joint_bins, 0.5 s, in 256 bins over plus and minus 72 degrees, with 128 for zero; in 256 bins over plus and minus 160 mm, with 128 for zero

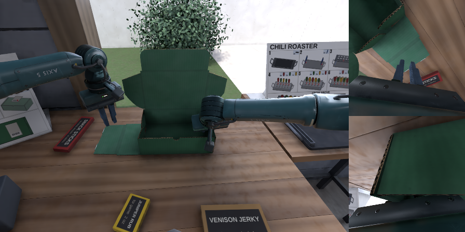R joints 90 28 -106 94 -128 71 -107, 582 -127 28, 56 -13 -81, -2 98 -17, 24. L joints 96 36 -97 77 -84 88 -100, 551 215 93, 0 0 -100, -64 77 0, 16. Torso joints 368. Base. Camera 113 0 449, 79 0 -61, 0 -100 0

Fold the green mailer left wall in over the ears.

128 128 128 128 128 128 128 55 122 140 128 126 123 124 57 0 128 128 128 128
